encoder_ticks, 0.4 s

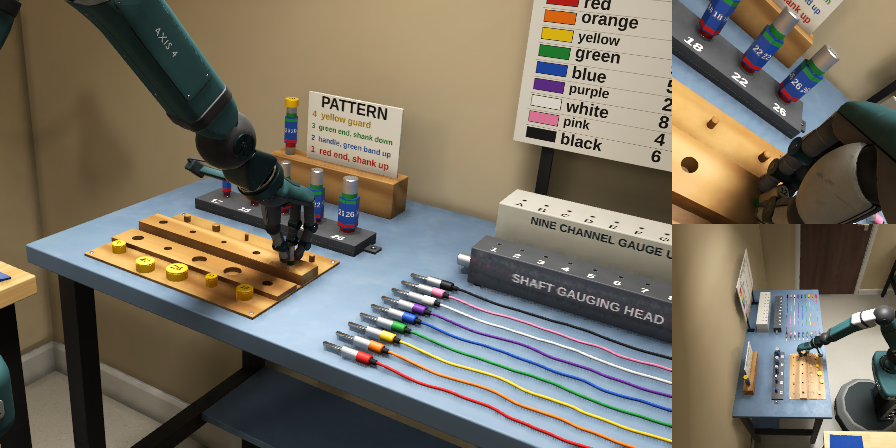R joints 11 23 118 -4 -1, 602 -92 42, 9 -3 -100, 98 -18 9, 5, tips 15 35 125, 25 55 127, 7 55 127. Torso joints 568. Base. Camera -227 -685 505, 79 49 -38, 55 -84 5
2175,2312,3394,2005,2037,5,15,35,125,25,55,127,7,55,127,568,0,0,2048

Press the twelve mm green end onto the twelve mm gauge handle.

2175,2310,3394,2008,2037,0,17,48,121,22,50,124,6,50,123,568,0,0,2048
